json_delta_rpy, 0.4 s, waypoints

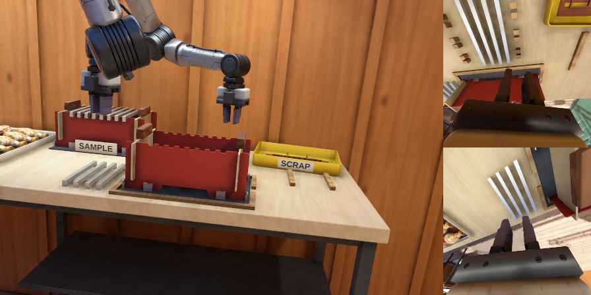R 80 44 1039, 0 0 -100, 92 -40 0, 22. L 455 204 1008, 1 0 -100, 91 -41 0, 22. Base. Camera 389 -1001 1219, 3 97 -25, 100 -1 7

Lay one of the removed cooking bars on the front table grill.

{"right": {"position": {"x": 1.3, "y": -0.5, "z": 0.1}, "rotation": {"roll": 0.0, "pitch": -0.1, "yaw": 0.0}}, "left": {"position": {"x": 1.3, "y": -0.5, "z": 0.5}, "rotation": {"roll": -0.1, "pitch": -0.1, "yaw": 0.0}}, "base": {"forward": -42.4, "left": 4.6, "turn_left": -2.5}}
